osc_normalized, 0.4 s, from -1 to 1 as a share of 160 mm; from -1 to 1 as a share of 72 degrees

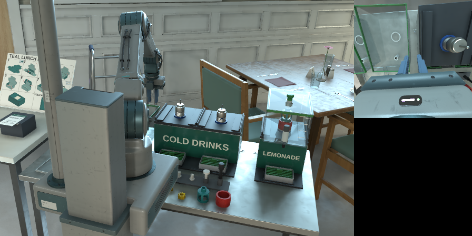R 689 160 950, 16 1 -99, 7 -100 0, 22. Base. Camera -857 -427 1620, 87 26 -42, 30 -95 3

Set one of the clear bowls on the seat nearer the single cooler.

[0.049, 0.598, -0.123, 0.008, -0.076, 0.020, 0.60, 0.000, 0.000, 0.000]
